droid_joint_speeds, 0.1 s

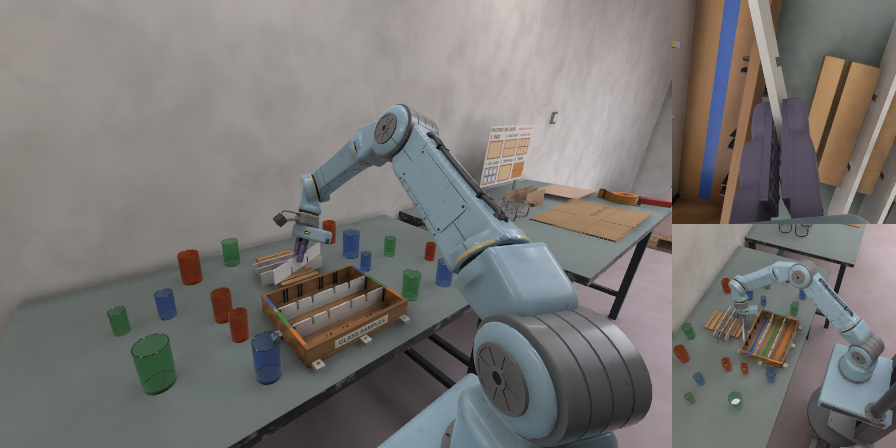R joints 23 56 26 74 -20 79 37, 646 -22 105, -19 42 -89, 91 41 0, 3. Torso joints 521. Base. Camera -4 315 476, 76 -54 -35, -58 -82 1

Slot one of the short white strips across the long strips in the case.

[-0.02, -0.12, 0.08, 0.25, -0.25, 0.13, -0.50, 1.00, 0.000, 0.000, 0.000, 0.00]
